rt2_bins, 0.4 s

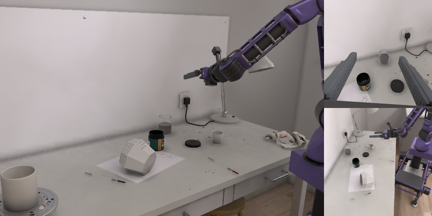R 341 -390 1097, 9 -95 -28, -98 -4 -17, 80. Camera 881 803 1312, -31 -92 -25, -95 31 2

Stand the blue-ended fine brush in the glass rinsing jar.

0 191 158 98 162 140 159 128
